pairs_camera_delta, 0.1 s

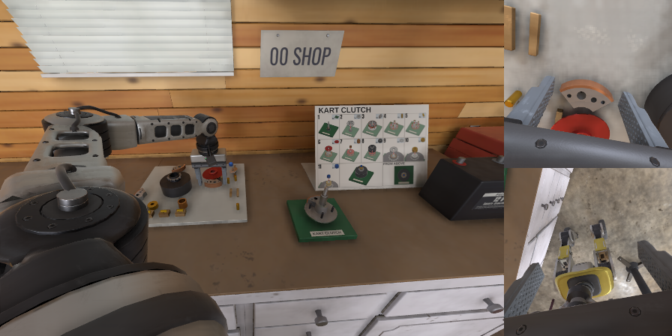R 285 3 19, 0 84 54, 64 42 -64, 110. L -142 47 681, 0 84 54, -100 4 -6, 75. Base. Head 50 33. Camera 446, 0 -84 -54

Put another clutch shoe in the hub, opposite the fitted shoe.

L: position x=+0 y=+2 z=+1 | base forward=+0 left=+0 turn_left=+0.0
